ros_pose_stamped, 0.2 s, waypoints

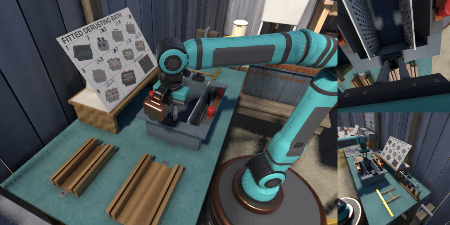R 444 281 154, 0 0 -100, -99 -12 0, 23. Base. Camera 164 759 639, 39 -65 -65, -86 -52 0
pose: {position: {x: 0.4444, y: 0.2809, z: 0.1535}, orientation: {x: -0.747, y: 0.665, z: 0.001, w: 0.001}}
gripper: {position: 0.0230}
base: {forward: 0.0000, left: 0.0000, turn_left: 0.000}

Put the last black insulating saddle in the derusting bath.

pose: {position: {x: 0.4444, y: 0.2812, z: 0.1508}, orientation: {x: -0.747, y: 0.665, z: 0.002, w: 0.002}}
gripper: {position: 0.0000}
